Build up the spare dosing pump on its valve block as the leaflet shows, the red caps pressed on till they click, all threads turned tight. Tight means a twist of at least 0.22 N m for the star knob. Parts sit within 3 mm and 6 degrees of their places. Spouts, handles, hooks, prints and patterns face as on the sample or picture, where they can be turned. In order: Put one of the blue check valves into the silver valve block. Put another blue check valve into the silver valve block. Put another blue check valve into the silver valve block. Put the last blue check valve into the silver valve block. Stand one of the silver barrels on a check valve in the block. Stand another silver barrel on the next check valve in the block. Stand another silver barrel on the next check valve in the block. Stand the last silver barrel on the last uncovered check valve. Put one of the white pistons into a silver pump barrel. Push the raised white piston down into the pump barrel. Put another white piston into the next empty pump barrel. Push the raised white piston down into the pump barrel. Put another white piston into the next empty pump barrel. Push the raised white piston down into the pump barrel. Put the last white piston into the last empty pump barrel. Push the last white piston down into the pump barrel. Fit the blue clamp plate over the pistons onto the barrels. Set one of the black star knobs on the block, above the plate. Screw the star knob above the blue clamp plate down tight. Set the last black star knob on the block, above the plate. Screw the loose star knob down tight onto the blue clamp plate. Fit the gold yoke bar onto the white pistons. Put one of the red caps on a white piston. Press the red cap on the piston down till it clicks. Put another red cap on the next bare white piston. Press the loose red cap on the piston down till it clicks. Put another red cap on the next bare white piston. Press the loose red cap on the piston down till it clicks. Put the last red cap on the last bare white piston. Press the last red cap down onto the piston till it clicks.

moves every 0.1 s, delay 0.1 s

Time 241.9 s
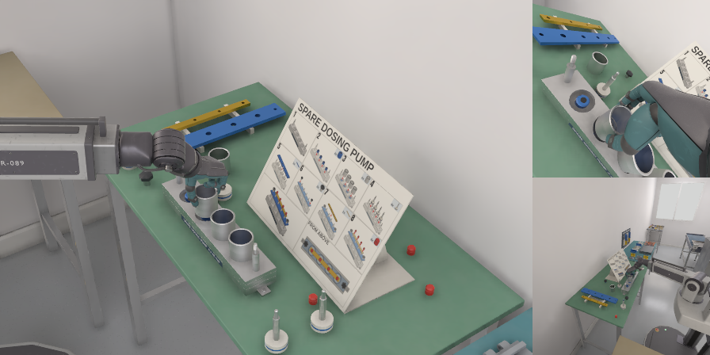C539 R466778583499600500564501577048t515513623i524576623m506577623r492529564l482531557e427726557

R500502501499500499500t502523494i498487498m500487496
R500503501499500498500t501520495i498488498m500489497
R500503501t501518496i498489499
R501503500t501520495i498488498
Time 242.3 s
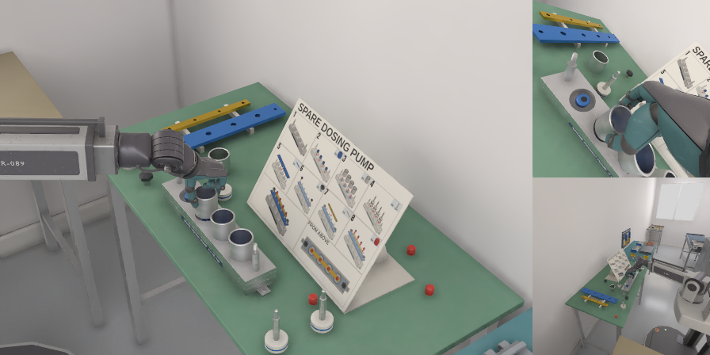C539 R466780583500600499564500577049t516513623i524577623m507577623r492529564l483531556e426727557

R501504500t501526493i498484498m499485496l501500501
R500505500t502533490i498481496m499482494
R500506500t503537488i498478496m499479493
R501505500t503538487
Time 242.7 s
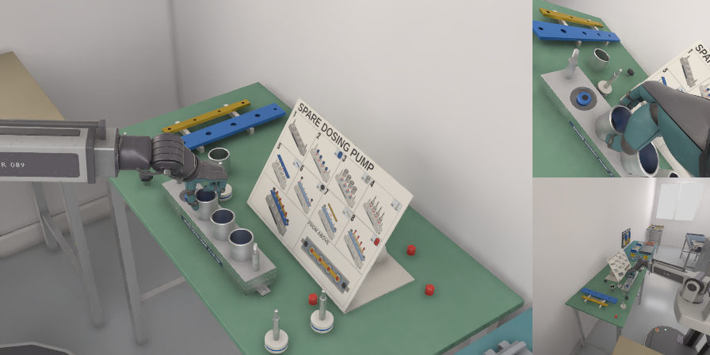C539 R465782583500600499564500577048t516514622i523576623m506577623r492529564l483531556e426729557

R501504500
R501503500t503537487
Rt502534489i498480496m500481494
Rt502530491i499482497m500483495
Rt501527493i499484498m501485496
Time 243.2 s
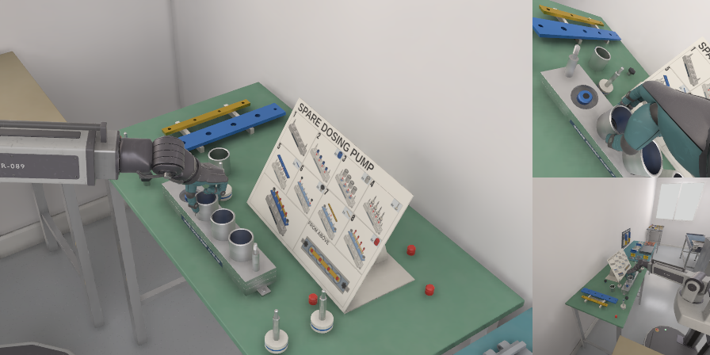C539 R466783583500600499564500577048t516514623i523576623m506577623r492529564l483531556e426730557

Rt501524494i499485498m501486497
Rt500513498i499492500m500493499r500500499
Rt501500500i499500500m499500500r500500501l501500500
Rt500499500r499500500l499500500
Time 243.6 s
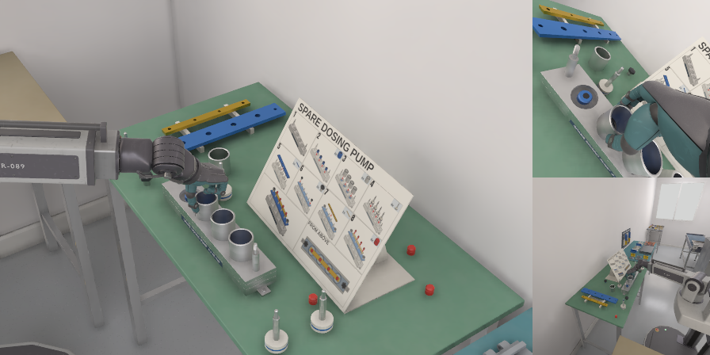C539 R466783583500600499564500577049t515513623i524577623m507578623r492529564l483531556e426730557

Ri499501500m499501500r500500499l499500500
Ri500501500r500500499l501500500
Rt500500499i500501500m500501500l501500500
R501497501t500496499i500505499m500505499r500500501l501500501
R500492501t500494499i500507499m501509499r500501506l500500506
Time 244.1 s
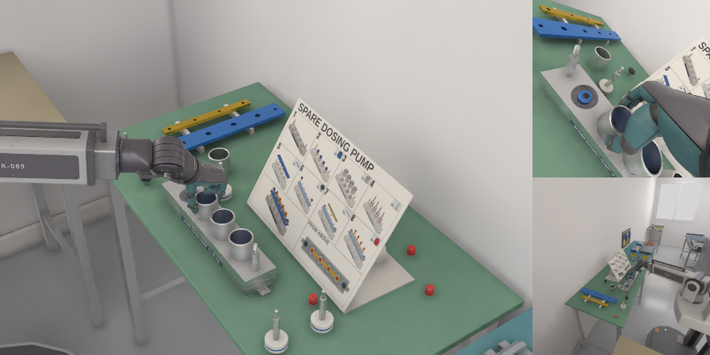C539 R466783583500600499564500577053t516511622i523579623m506580623r492529564l483531556e426729557

R500485503t500492500i500510500m501510500l500501510
R501477508500501500500t499493500i500510500m500510500l500500507
R503475519500503500500t500493500i500510499m500510500r499502507l500500506
R504478532500505500500m500506500r499502507l500500505
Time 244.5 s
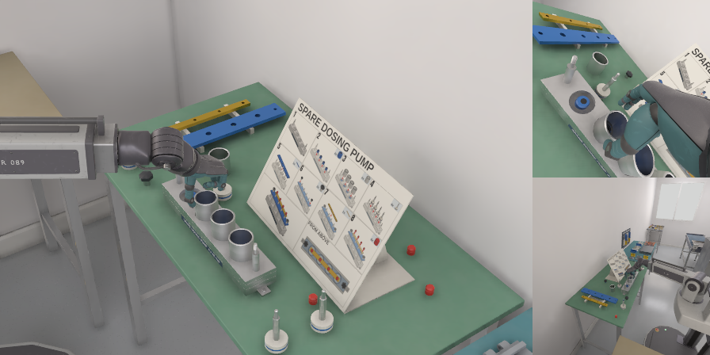C539 R466775586501600499565500576074t515502622i523591623m506591623r492530571l482531564e426722561

R504485543501505501500
R504492549501506500500
R505497551501506500500r500500501l500501502
R505500552501506500500
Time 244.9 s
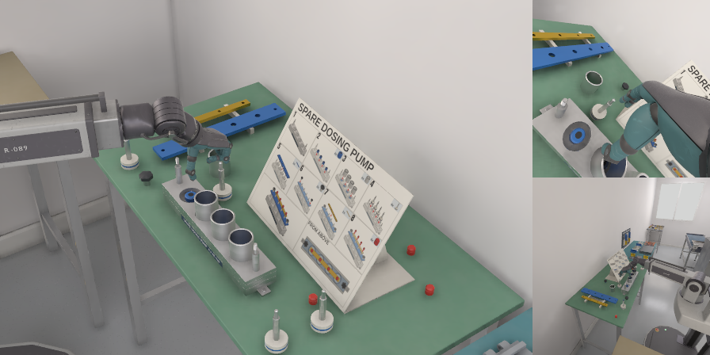C539 R467770604500600499571501570082t515499622i523595622m506596623r491531577l482531568e426719578

R505503551500506500500l500501502
R505505549500506500500
R504510545501506500500
R503517537501505499500
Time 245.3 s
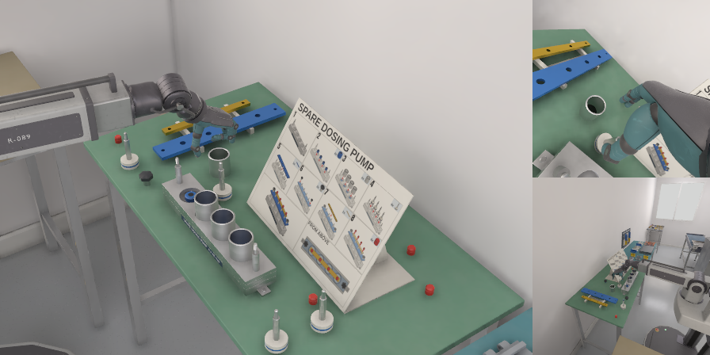C539 R469771624499600499577501564082t515499622i523596622m506596623r491531578l482532570e428720594

R503522526501504499500
R502523514501503500500
R501520505
R501514501
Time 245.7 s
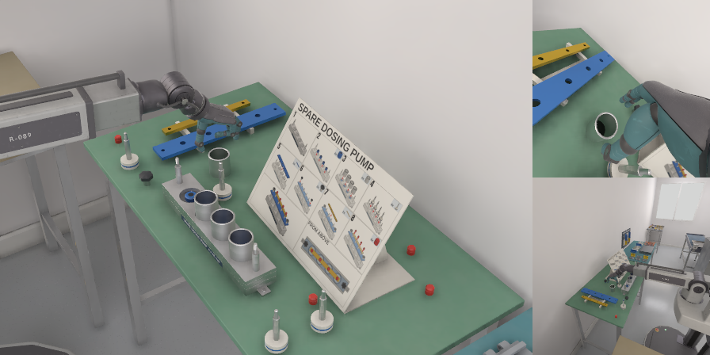C539 R470781636500600500581500559082t515499622i523596622m506596623r491531578l482532570e428728605

R501509499
R501504499
hold
hold
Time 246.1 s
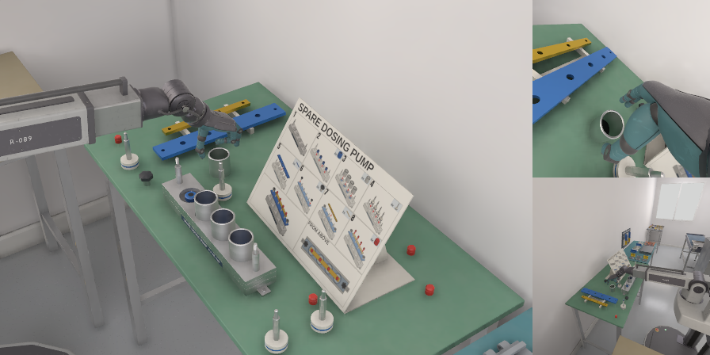C539 R470784636500600500581500559082t515499622i523596622m506596623r491531578l482532570e428730605

R500504500t500504500i500497501m500497500
R500509500500501500500t500507500i500493501m500493500
R500512500t499510500i500490501m500490500
R500514500t499511500i500489501m500489500
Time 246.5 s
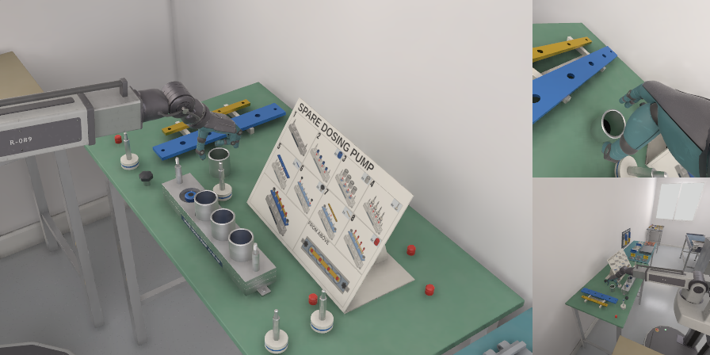C539 R470786636500600500581500558073t516503622i523591622m506591623r491531578l482532570e428733605

R501513499t500509500i500490500m500489500
R501510499t500507500m500489500
R501507500t500505500i500495500m500495500
R500505500t500500501i500499500m500499499
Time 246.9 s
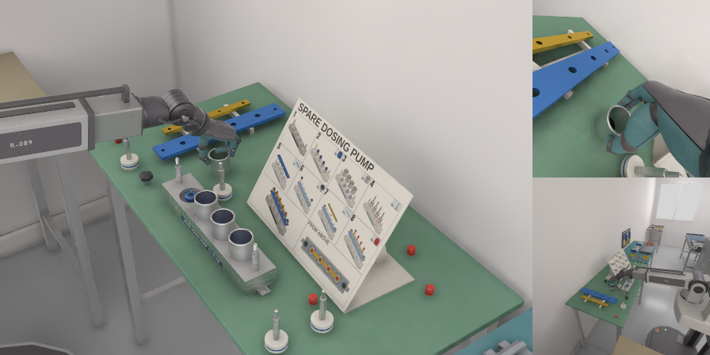C539 R470791636500600500581500558052t515513622i523581623m506580623r491531578l482532570e428736605

Rt501510499i499491500m500492498r500499498l501500499
Rt502526494i499483499m500484496r500499496l501500497
Rt504538488i498478497m499478494l502499496
Rr500499496l502500496
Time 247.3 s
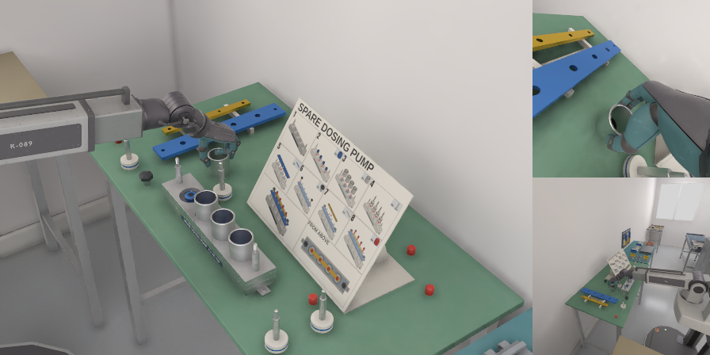C539 R469792636500600500581500558049t515514622i524577623m506577623r491531576l482531568e428737605

Rt504542484i498475494m500476492r500499496l502500496
Ri498475495r500499496l501500496
R501500500r500499496l501499496
R501495500t504540485i496477495m499477493r500499496l500499496
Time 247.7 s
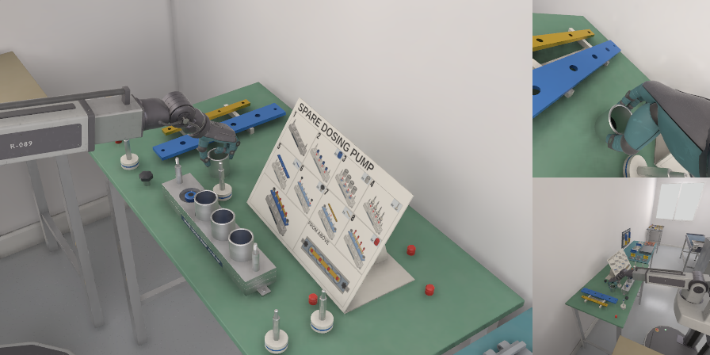C539 R470792636500600500581500558047t515514622i525576623m507577623r491530572l484531562e428737605

R501488499500499500500t503535488i497479496m499480494r500499496l500500497
R500478499500496500500t502529492i497483498m499483496r500499496l500500498
R498471499500493500500t502522494i498486498m499486497r500500496l500501498
R497471492500488500500t501517496i498489499m500489498r500500496
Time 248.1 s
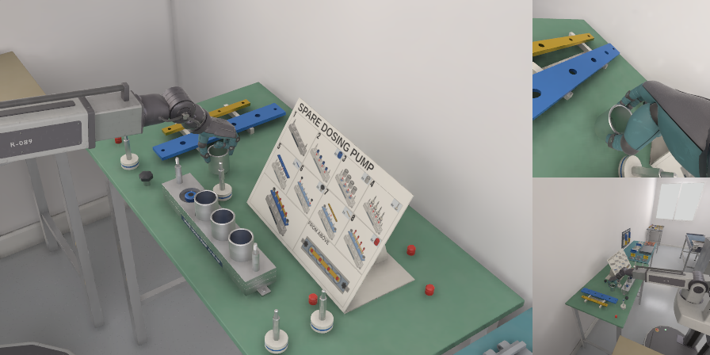C539 R469786636500600500579500562048t515514623i525577623m506577623r492528568l483530558e428730604

R496476484500485500500t501513497i498490499m500491498r500500496
R494484474501483500500t500510498i499492499m500492498
R492491467501483500500t500516497i498490499m500490498
R490496459500485501500t501525494i498485498m500486496r500501498l501500501
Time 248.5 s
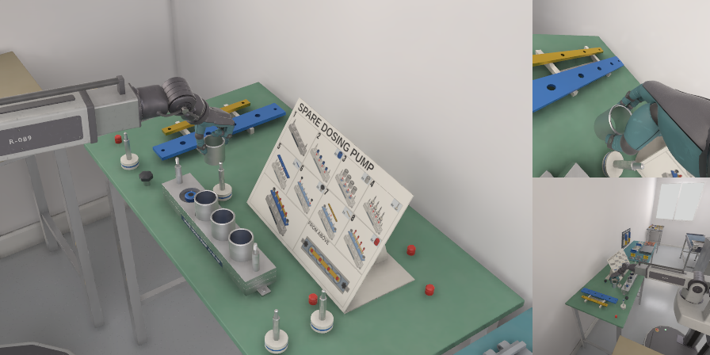C539 R467777628500600501563499578049t516513623i524577623m506577623r492528565l483531557e429724592

R488499454500488501500t503537488i498479496m500480494
R484497454t503540486i498478496m500479493
R481495458
R484498469499496501500t503538487i497479496
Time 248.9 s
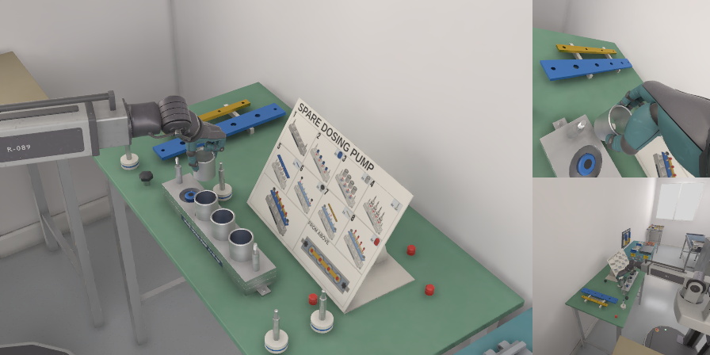C539 R460775609500600501551499586048t516514622i525576623m506576623r492529565l483531557e424723574

R489503481499491501500t503535488i497480496m499481494r500500498
R494505489499490501500t502530491i497483497m499484495
R496505492500492500500t501524494i498486498m500486497
R498504494500495500500t501520495i498488498m500489497
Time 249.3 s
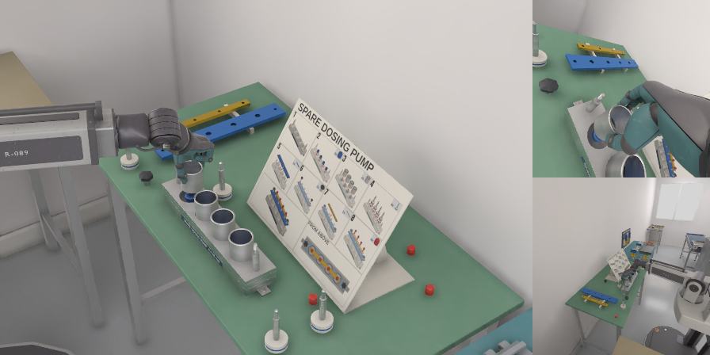C539 R456776601500600501541499591048t516514623i524577623m506576623r492529565l483531557e424725568

R498504495499498501500t500517496i498489499m501490498
R499503497t500515497i498490499m500490498
Rt500518496i498488499m500489497
Rt501528493i498484498m500484496
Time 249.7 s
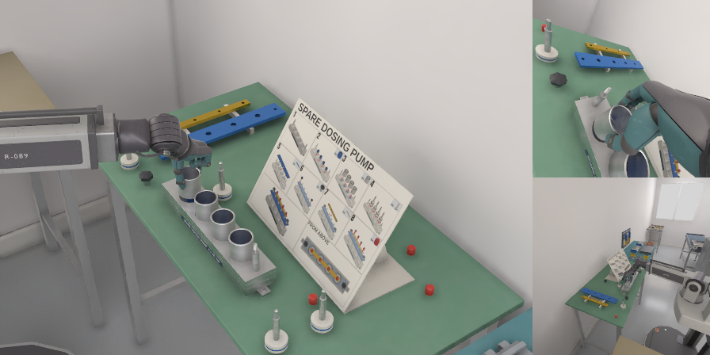C539 R455778599499600500538500593049t516513623i524577623m506577624r492529565l483531557e424726567

Rt502534489i498480497m500481494
Rt503536488i498479496m500480494
R501500500500500499500i498480496m500481494
R500500500499500497500t502533490i497481497m500482494
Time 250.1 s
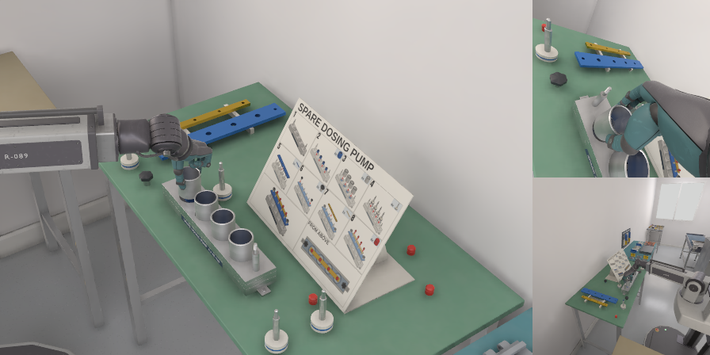C539 R455778599499600500538500593048t516514622i524576623m506576624r492529565l483531557e424726567

R500501500499500497500t502530491i497483497m500483495
R500501500499500497500t501526493i498484498m500485496
R501501500t501523494i498486498m500487496
R500502500t501520495i498488498m500488497
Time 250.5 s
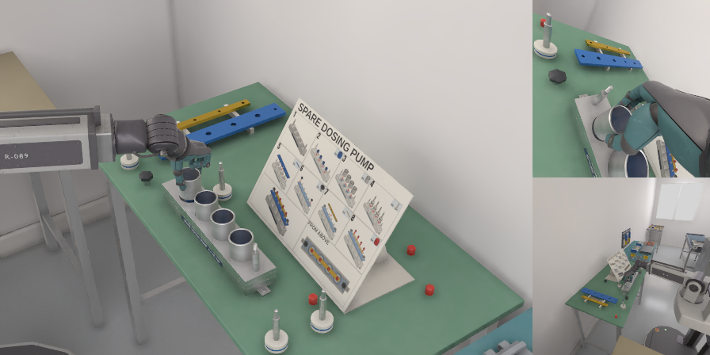C539 R455779599504600499538500593048t516514623i524577623m506577624r492529565l483531557e421726568

R501504500t500518496i498489499m500489497
R501505500t500517496
R501506500t501523494i498486498m500487496
R500506500t502530491i498483497m500484495
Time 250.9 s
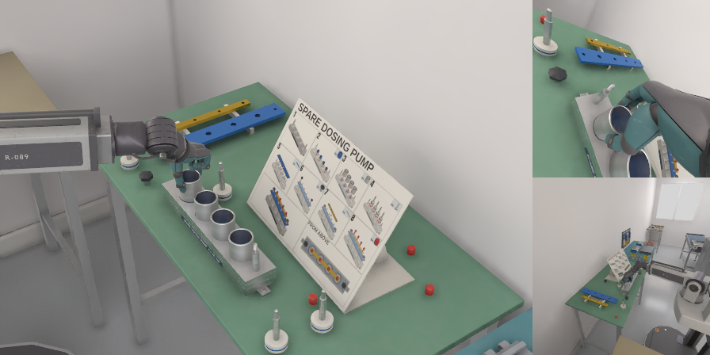C539 R455781599504600499538500593049t516513622i524577623m506577624r492529565l483531557e422728568

R500504500t502532490i498481497m500482495
R501503500t502536488i498480496m500481494
R501502500t502537488i497479496m499480494
Rt502535489
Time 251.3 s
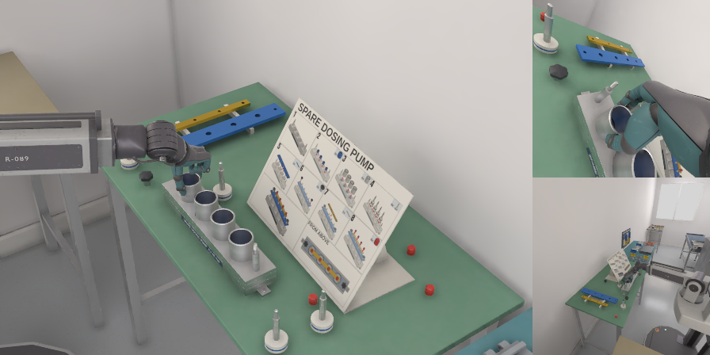C539 R455783599504600499538500593048t516514622i525577623m507577623r492529565l483531557e422729568

Rt502532490i497481497m499482495
Rt502529491i498483497m500484495
R501501500t501521495i498488498m501488497l501500500
R501500500t500507499i499496500m500496499r500500499l500499500
Rt500499500i499500500m499500500r500500501l500500501
Ri500500501m499500500r500500501l500500501
